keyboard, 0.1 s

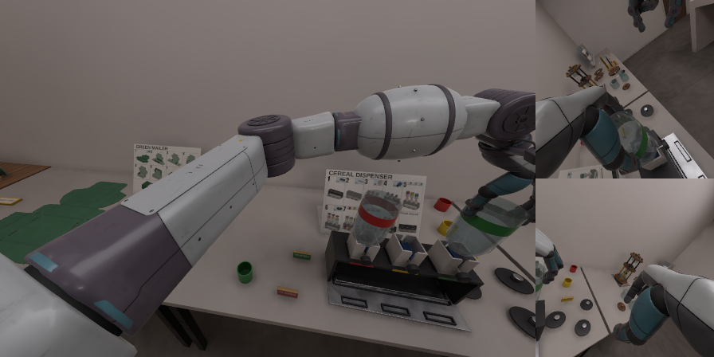R 662 201 73, 21 97 14, 82 -25 52, 30, tips 22 23 153, 22 93 155, 9 54 93. L 548 308 308, 1 100 1, -98 0 18, 82, tips 22 -6 154, 30 -107 155, 6 -108 155. Base. Camera 685, 0 56 83, 100 0 0

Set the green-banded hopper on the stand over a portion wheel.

L> f2 x15
